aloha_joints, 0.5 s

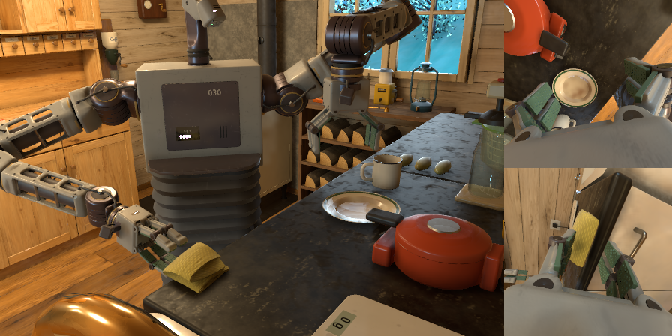R joints 43 70 -73 133 -20 -17 174, 510 -79 917, 68 70 -21, -15 -15 -98, 52. L joints -17 126 32 116 126 -85 40, 458 295 1106, 0 0 -100, 0 -100 0, 112. Torso joints 279. Camera 1309 7 1383, -94 10 -34, 12 99 -3
[-0.293, 2.200, 0.567, 2.024, 2.195, -1.477, 0.696, 1.00, 0.756, 1.225, -1.282, 2.319, -0.351, -0.293, 3.030, 0.47, 0.279]

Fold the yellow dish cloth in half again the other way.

[-0.293, 2.201, 0.568, 2.022, 2.196, -1.479, 0.695, 1.00, 0.697, 1.202, -1.223, 2.307, -0.336, -0.286, 2.999, 0.39, 0.278]
